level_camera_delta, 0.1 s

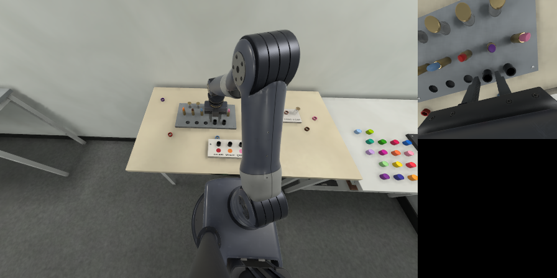R 35 616 481, 0 100 0, 100 0 -5, 36. Base. Camera 664, 0 87 50, 100 0 0

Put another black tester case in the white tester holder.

R499511500500500500500 B500500500
